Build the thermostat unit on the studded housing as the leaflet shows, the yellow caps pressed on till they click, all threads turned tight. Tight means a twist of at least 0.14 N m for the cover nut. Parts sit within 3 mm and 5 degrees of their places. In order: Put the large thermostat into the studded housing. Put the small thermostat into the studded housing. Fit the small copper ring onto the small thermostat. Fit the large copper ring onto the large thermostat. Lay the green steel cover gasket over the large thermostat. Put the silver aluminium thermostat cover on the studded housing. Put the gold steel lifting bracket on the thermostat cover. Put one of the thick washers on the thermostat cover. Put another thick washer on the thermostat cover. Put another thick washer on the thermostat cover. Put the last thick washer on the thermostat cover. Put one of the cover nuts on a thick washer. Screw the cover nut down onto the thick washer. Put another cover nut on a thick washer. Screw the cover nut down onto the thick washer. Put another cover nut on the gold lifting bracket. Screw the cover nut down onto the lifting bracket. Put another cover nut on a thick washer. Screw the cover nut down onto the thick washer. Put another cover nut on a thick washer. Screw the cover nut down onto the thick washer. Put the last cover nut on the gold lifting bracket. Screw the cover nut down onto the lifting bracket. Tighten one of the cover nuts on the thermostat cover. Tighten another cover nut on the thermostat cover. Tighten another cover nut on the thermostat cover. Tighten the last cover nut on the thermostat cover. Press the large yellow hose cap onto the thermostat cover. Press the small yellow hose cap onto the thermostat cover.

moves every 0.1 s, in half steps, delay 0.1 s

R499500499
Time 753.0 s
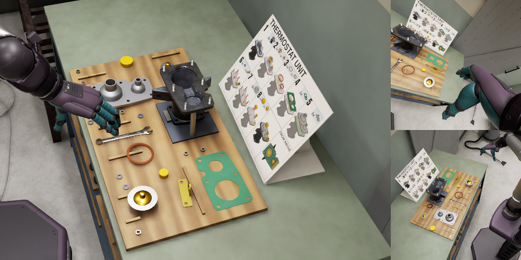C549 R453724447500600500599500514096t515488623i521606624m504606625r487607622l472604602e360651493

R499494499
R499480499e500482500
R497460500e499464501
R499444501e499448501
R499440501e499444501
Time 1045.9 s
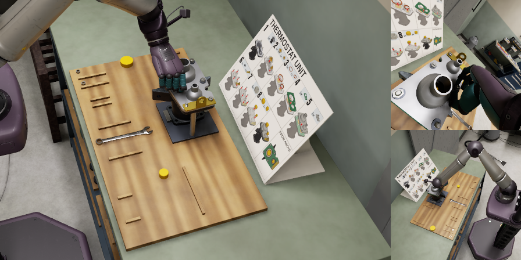C549 R497780533500600500552500415009t518531606i518566608m506544574r490540566l479540559e445667502

R506500462i500497499
R522500471
R525498491i500499500
R526498508t500501500
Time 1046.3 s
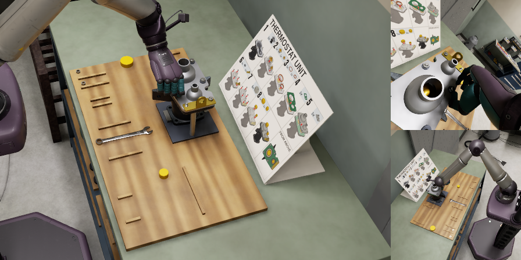C549 R497780530500600500553500415010t517529607i518563607m506544574r490540566l479540559e445666500

R529498510
R513498521
R494500530t503503498
R477500522
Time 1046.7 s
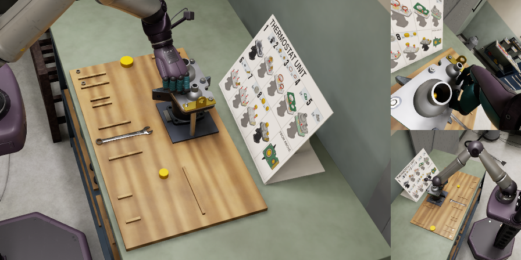C549 R501780533500600500552500415009t517530606i518563608m506544574r490540566l479540559e446669501

R470498505t501500500
R471498490t500499501
R471498484
R486500474
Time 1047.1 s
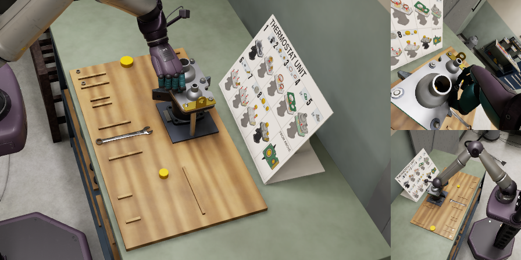C549 R497780533500600500552500415009t518530606i518566608m506544574r490540566l479540559e445668502

R506500464
R522500471
R525498491
R526498505
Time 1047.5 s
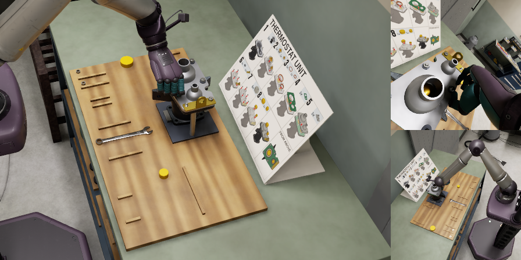C549 R498780530500600500553500415009t516529607i518563608m506544574r490540566l479540559e445667499

R527498509t501501499
R513500521
R494500530t503502498
R478500520
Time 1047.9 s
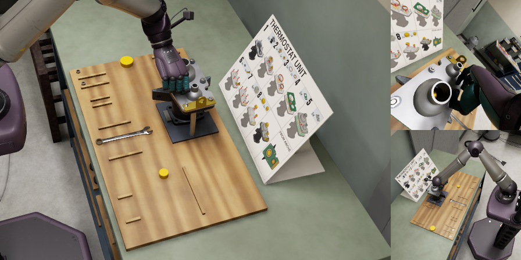C549 R501780533500600500552500415009t517530606i518563608m506544574r490540566l479540559e446669501

R470498505t501501500
R471498490t499500500
R473498485
R486500474t499500500
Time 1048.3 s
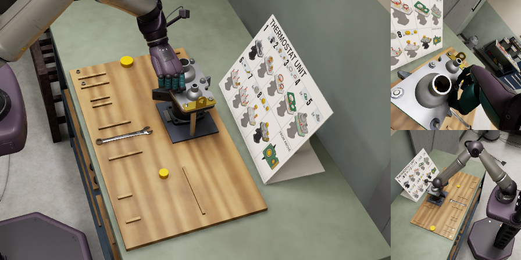C549 R497780533500600500552500415009t518531606i518565608m506544574r490540566l479540559e445668502

R506500464
R522500471
R525498491
R526498505
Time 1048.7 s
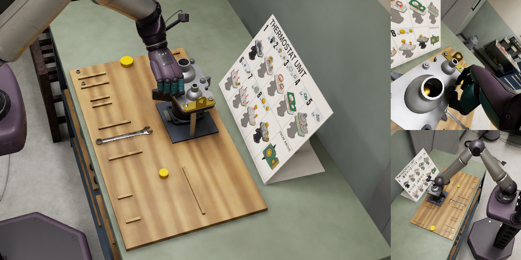C549 R497780530500600500553500415009t516529607i518563608m506544574r490540566l479540559e445666499

R527498509
R512498522t503502499
R492498531
R479500522
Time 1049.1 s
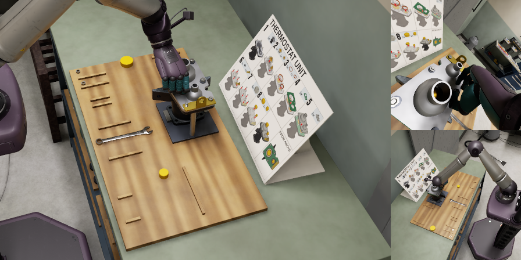C549 R501780532500600500553500415009t517530607i518563608m506544574r490540566l479540559e446668500

R472500504
R474498484t499500500
R470500474
R471500475
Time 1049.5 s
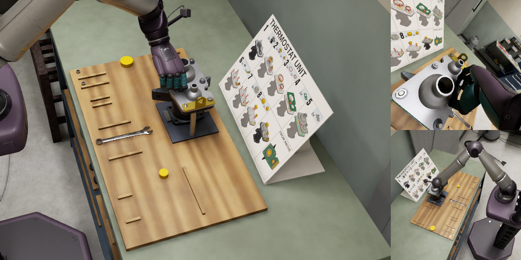C549 R498780534501600500553500415008t518531606i519564608m506544574r490540566l479540559e445667501

hold
hold
Ri498501500
hold
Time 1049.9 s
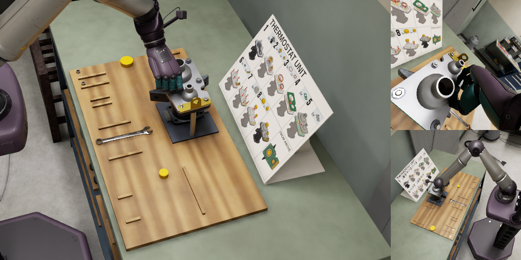C549 R496780533500600500553500415008t517531606i518563608m506544574r490540566l479540559e444666501

hold
R468478508500496500500t500498500i498503500
R441464527500490500500i498504500
R407470561503476500500
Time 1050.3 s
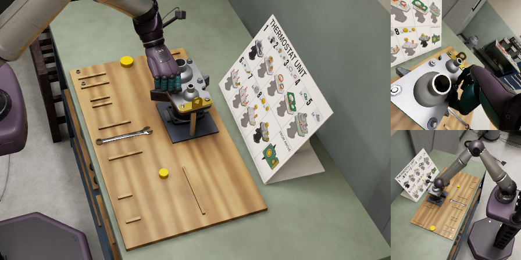C549 R492778534500600500555500416011t517529606i517566608m506544574r490540566l479540559e442664501

R386498583500464500500i499500500
R371532593500450500500i500499500
R366554596500442500500
R364568595500436500500
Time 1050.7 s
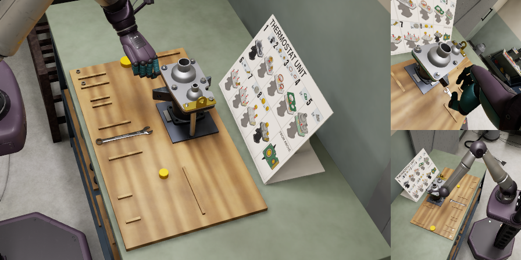C549 R473780549500600500573500432011t517529606i517566608m506544574r490540566l479540559e437662508

R364576595501432501500
R366578593501430501500
R364580592501430501500
R364580592501432501500
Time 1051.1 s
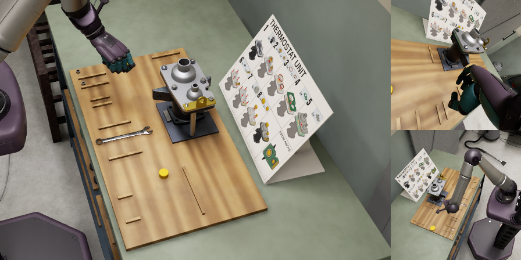C549 R453791563500600500592500461011t517529606i517566608m506544574r490540566l479540559e436667519

R365580590500436500500
R371578590500442500500
R379576584501450499500
R400576568503462500500
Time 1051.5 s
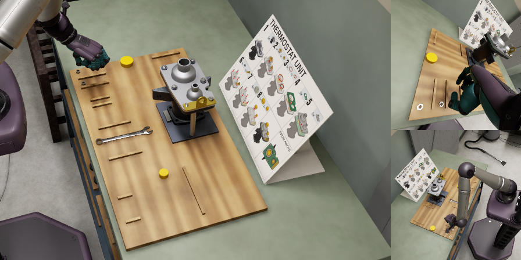C549 R432805578500600499600500496011t517529606i517566608m506544574r490540566l479540559e432677536

R424570549503474500500
R456550527
hold
hold
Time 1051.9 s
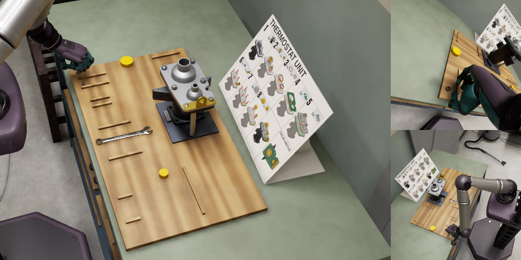C549 R420816587500600500599500511011t517529606i517566608m506544574r490540566l479540559e426690549

hold
R499498499
hold
R500506503500502500500
R500520508499508501500
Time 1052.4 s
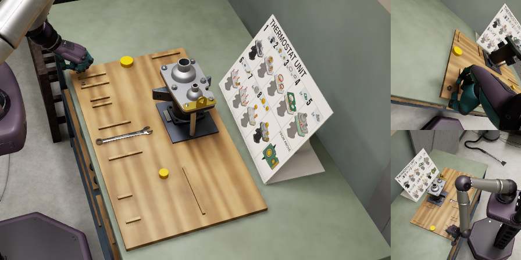C549 R419816587500600500599500511011t517529606i517566608m506544574r490540566l479540559e426690549

R500530511499510501500
R500534511
R500528506
hold
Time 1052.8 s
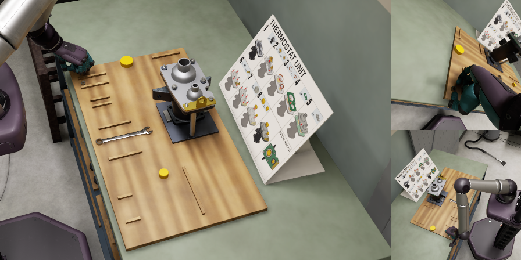C549 R420821589499600500600501506011t517529606i517566608m506544574r490540566l479540559e426695552

hold
hold
Rt500505500i500496501
R499500499500500500500
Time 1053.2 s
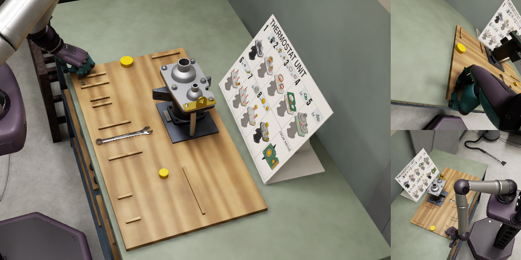C549 R420822589500600500600501506010t517529606i518565607m506544574r490540566l479540559e426696552

hold
Ri500495500
Rt500501500i501495500
Rt500497500
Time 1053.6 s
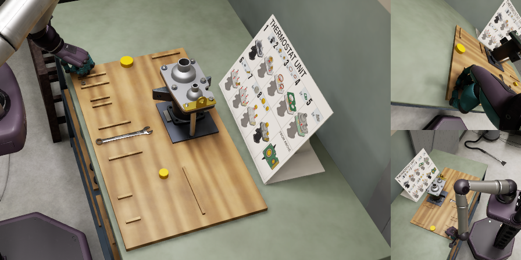C549 R420822589500600500600500506004t517534606i518561608m506544574r490540566l479540559e426696552

Rt500498500i500499500
Rt500502499i500497499m500500499r500500498l500500499
Rt501505498i501495498m500500497r500500497l500500497
Rt501505498i501495498r500500497
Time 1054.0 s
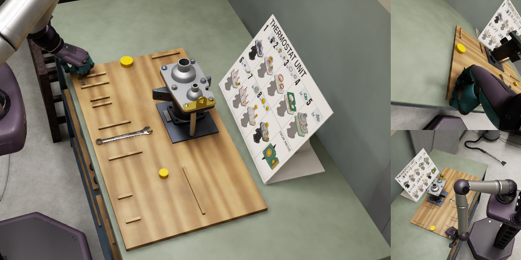C549 R420822589500600500600500506003t517534606i518559607m506544573r490540565l479540558e426696552

Rt501504498i501495498m500500497r500500497
Rm500500497r500500497l501501498
Rt500504499m500500497r500500497l501501498
Rm500500497r500500497l501501498
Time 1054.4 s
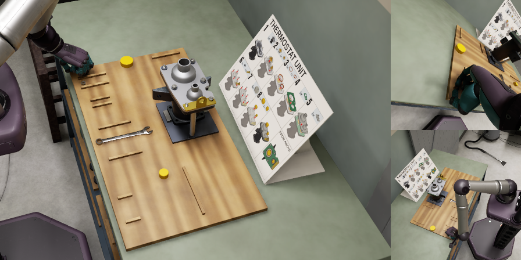C549 R420822589500600500600500506002t518535605i519559607m506544569r490540561l479540555e426696552

Rm500500497r500500497l500500498
Ri501495498m500500497l500500498
Rm500500497r500501497l500500498
hold
